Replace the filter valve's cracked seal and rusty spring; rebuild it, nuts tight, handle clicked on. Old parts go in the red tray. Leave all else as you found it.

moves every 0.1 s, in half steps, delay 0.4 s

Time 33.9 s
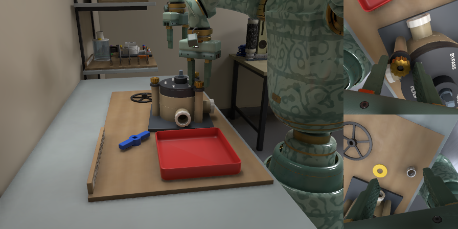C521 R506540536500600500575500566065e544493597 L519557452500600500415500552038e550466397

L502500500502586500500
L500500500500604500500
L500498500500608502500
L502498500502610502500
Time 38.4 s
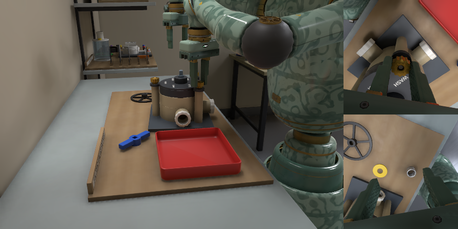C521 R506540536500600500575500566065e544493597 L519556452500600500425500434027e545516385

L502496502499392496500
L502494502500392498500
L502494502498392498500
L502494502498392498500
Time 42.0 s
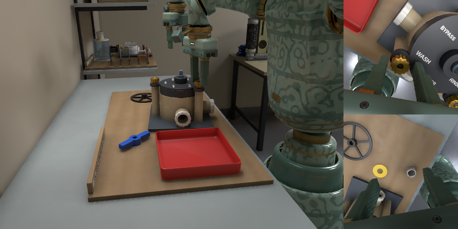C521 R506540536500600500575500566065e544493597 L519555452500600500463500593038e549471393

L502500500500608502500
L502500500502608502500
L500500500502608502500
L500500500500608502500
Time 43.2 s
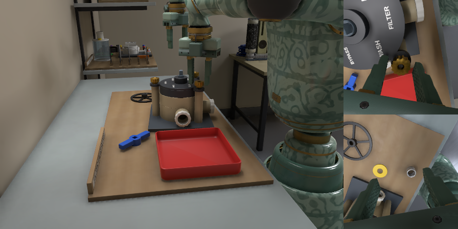C521 R506540536500600500575500566065e544493597 L519555452500600500587500450038e545497384

L502500500502608502500
L502500500502608502500
L500500500500608502500e499544508
L500500502500608502500
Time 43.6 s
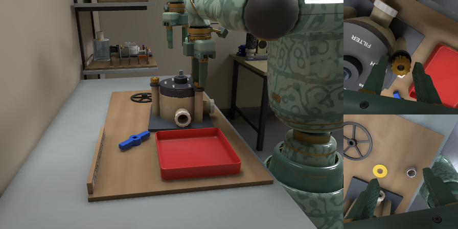C521 R506540536500600500575500566065e544493597 L519556452500600500522500403038e545505384

L502502500502608502500
L502500500502608502500
L502500500500608502500
L500500500500584502500
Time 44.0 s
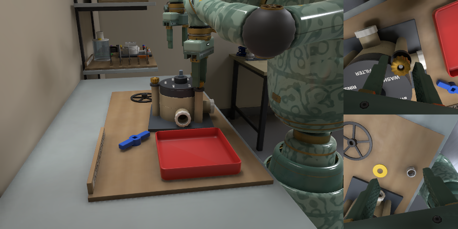C521 R506540536500600500575500566065e544493597 L519556452500600500436500423038e545516386

L500500500500540500500
L502500500500510500462
hold
hold
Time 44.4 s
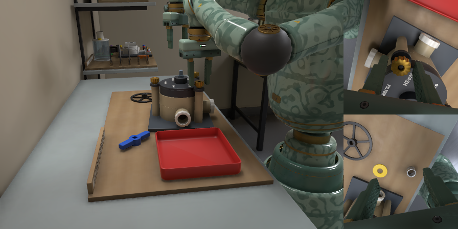C521 R506540536500600500575500566065e544493597 L519556452500600500400500493038e545523388

hold
L502498500500478500500e500500500
L502498500498438498500
L502498500498410498500
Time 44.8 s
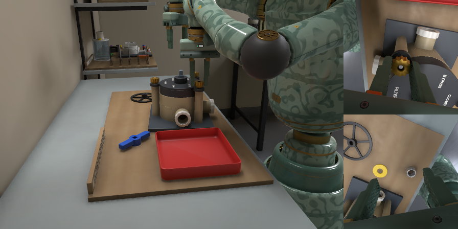C521 R506540536500600500575500566065e544493597 L519556452500600500400500503027e545524388

L502496500498402498500
L502496500498402498500
L502494500500402498500
L502494500499402496500e499466494
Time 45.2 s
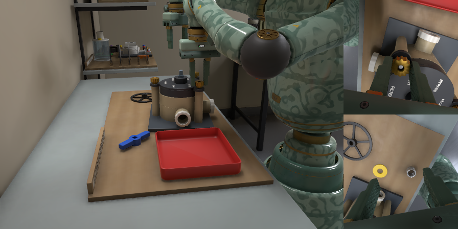C521 R506540536500600500575500566065e544493597 L519556452500600500402500482027e545522387

L502494500499400496500
L502494500500400498500
L500496500500402498500
L500496500500402498500
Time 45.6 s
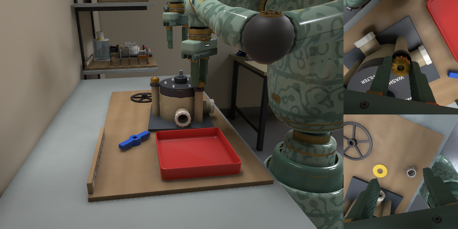C521 R506540536500600500575500566065e544493597 L519556452499600500440500420027e545514385

L502496500498402498500
L502496500498402498500
L502496500498402500500
L500498500500424500500
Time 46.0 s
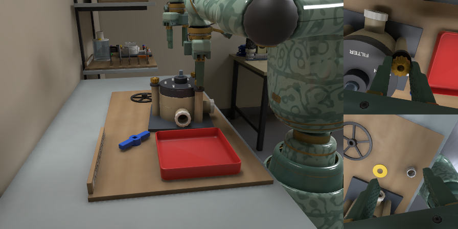C521 R506540536500600500575500566065e544493597 L519555452500600500511500401027e545506384

L500498500500464500500
hold
hold
R506500487500510500500 L502486502
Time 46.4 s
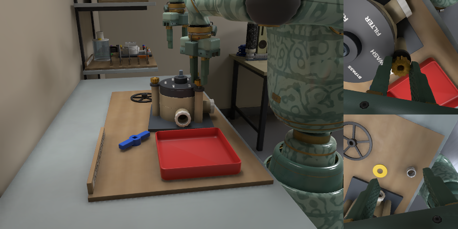C521 R506540536500600500575500566065e544493597 L519555452499600500580500440027e545496384

R510504468500520500494 L500470498500498500500
R518508441500534500500 L490460487500484500500
R525512418500550500494 L478460473500466500500
R526516401500560500500 L459476451500442498500
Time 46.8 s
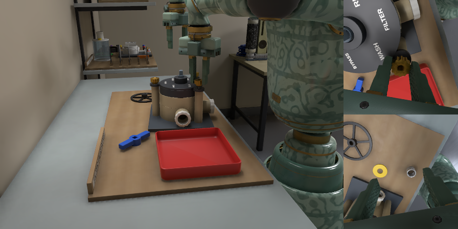C521 R506540536500600500575500566065e544493597 L519555452500600500585500448027e545496384

R527516395500562500495 L444498433500422498500
R529516395500564500500e450518416 L437514424500410500500
R530516397498564500495e458516415 L436524422498408500500
R528514401498562500500e463522412 L439534426498410500500
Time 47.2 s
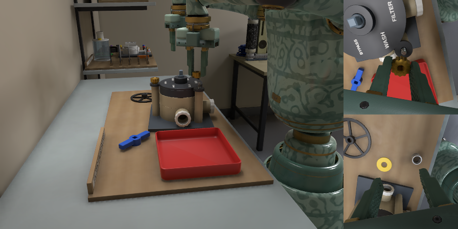C521 R509542524500600500590500544055e537494590 L517547449499600500591500459027e547490383

R525512407498556500500 L439546430498414500500
R519512433498542500500 L442558434498418500500
R512506458498526500500 L444562435498420500500
R507502481500512500500 L447564439498422502500
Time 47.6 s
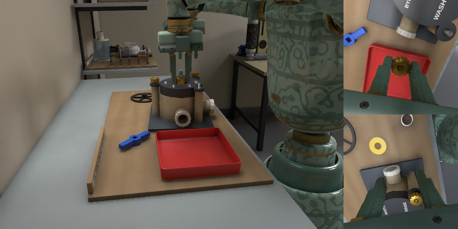C521 R515546501500600501600500498045e526498572 L504550433501600500597499522027e550489378

R503500495 L447566439498424502500
L449572441500428500500
R500498502498500500500 L456574448500436500500
L473572467498460502500
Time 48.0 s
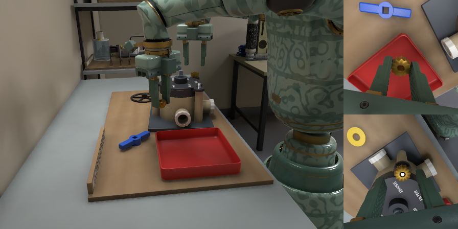C521 R519548486500600500594500466045e522502557 L491561418501600500565499576027e549494378

L490566489498484502500
L498550500
L500532502
L502514502
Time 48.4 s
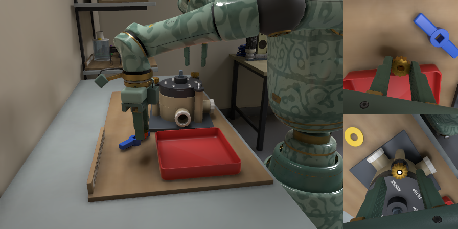C521 R519549485500600500594500465045e522503557 L480576405501600500516499599027e546504382

hold
hold
R498508500 L502506502502500500517
R498518500
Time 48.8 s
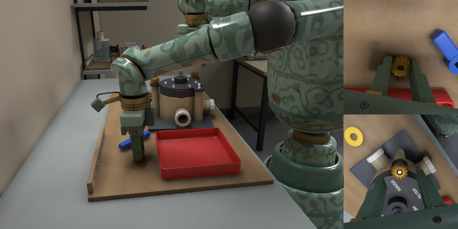C521 R519548486500600500594500465045e522503557 L478587403500600500508500600027e545510385

R498530500
R500536502
R502530502 L502488502
R502520500 L502474500
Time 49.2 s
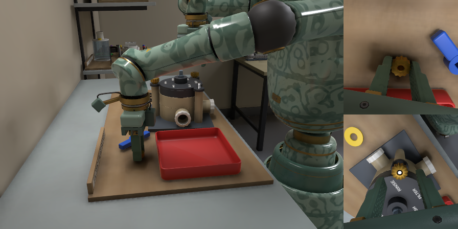C521 R519550486500600500594499465045e522504557 L478588403500600500508500600044e545511385

R502510500 L500458500
R502502500500500500460 L500446500
R502498500500500500460 L500452500
R502498500500492500460 L502468500
